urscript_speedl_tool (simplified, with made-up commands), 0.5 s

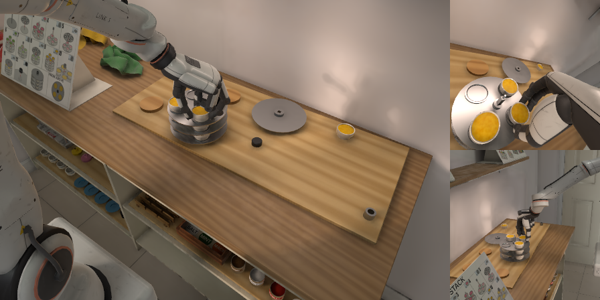R -62 535 693, 1 100 0, 98 -1 20, 43, tips 22 34 177, 34 102 178, 9 96 177, -15 60 79, -31 59 73. Base. Camera 1514, 1 70 71, 100 -1 0

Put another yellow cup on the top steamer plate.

speedl(in_tool([0.000, -0.001, 0.002, 0.00, 0.00, 0.00]), a=5)
rq_move(163)
set_thumb([-0.005, -0.034, 0.005])
set_index([0.003, 0.028, 0.004])
set_middle([0.000, 0.011, 0.002])
set_ring([0.000, 0.000, 0.000])
set_little([0.000, 0.000, 0.000])
set_base([0.000, 0.000, 0.000])
